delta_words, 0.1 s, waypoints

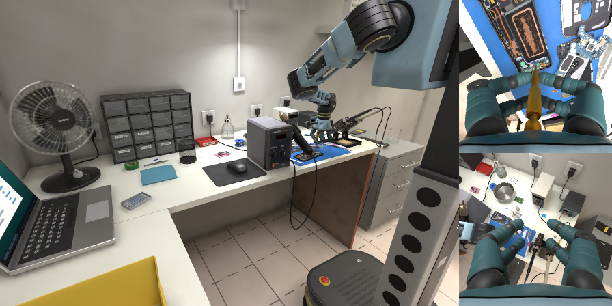R 574 46 1218, -51 77 39, 62 0 79, 35, tips 19 -26 131, 19 26 131, -19 26 131, -19 -26 131. L 440 418 1085, 0 100 0, -19 0 98, 5, tips 19 11 109, 19 -11 109, -19 -6 108, -19 6 107. Base. Camera 1214, -1 39 92, 100 2 0

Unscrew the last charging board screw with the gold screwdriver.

R up 1 close 1t500500500i500500500m500500500r500499500 L left 5 up 1 near 4 cw 38 close 5t500496498i500506496m500504498r500497498 B500500500
